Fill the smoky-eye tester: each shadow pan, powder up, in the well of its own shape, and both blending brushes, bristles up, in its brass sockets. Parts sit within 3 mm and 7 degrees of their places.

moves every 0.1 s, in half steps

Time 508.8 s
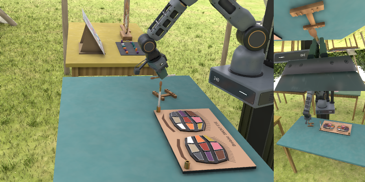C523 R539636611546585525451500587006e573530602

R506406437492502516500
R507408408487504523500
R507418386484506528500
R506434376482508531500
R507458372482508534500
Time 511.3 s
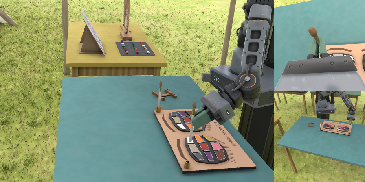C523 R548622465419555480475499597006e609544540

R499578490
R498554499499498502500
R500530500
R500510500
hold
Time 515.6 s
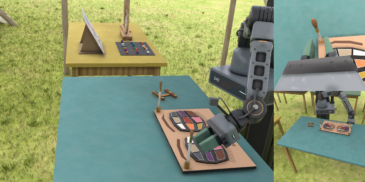C523 R557637466418553479474499597035e611553535

R586424522500502500540
R578416521500502500540
R563414518500500500540
R538416511500500500537
R517424504
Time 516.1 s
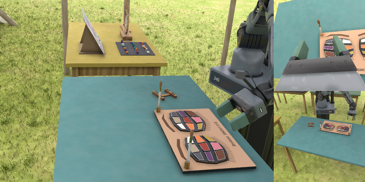C523 R573616470418553478474500597080e622535543

R504446501
R500470500
R500488500
hold
hold
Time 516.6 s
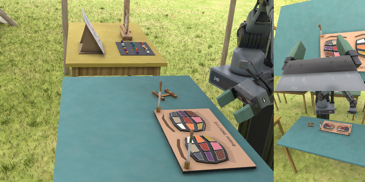C523 R573610470418553479475499597094e623531546

hold
hold
hold
hold
hold
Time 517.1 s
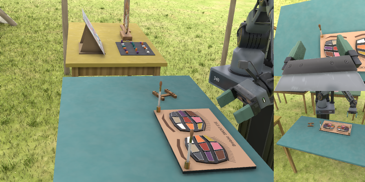C523 R573610470418553479475499597094e623531546

done
